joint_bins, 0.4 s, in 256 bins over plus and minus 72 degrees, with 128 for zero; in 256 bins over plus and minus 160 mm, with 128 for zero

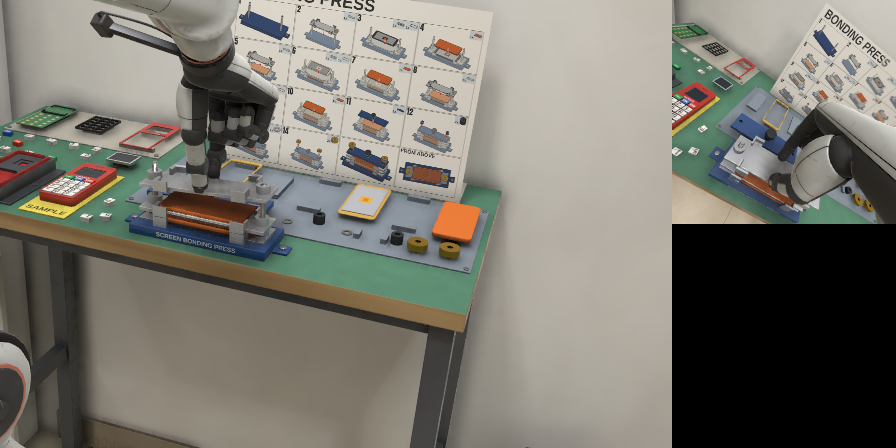R joints 7 -13 119 1 44 -28, 554 -6 94, 0 5 -100, 100 4 0, 13, tips 21 42 178, 22 88 178, 9 64 89, -14 61 80, -31 59 72. Torso joints 309. Base. Camera -388 -464 523, 87 25 -43, 32 -94 9

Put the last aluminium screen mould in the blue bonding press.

132 129 129 138 128 119 0 128 128 128 128 128 128 128 128 128 128 128 128 128 128 128 128 128 128 128
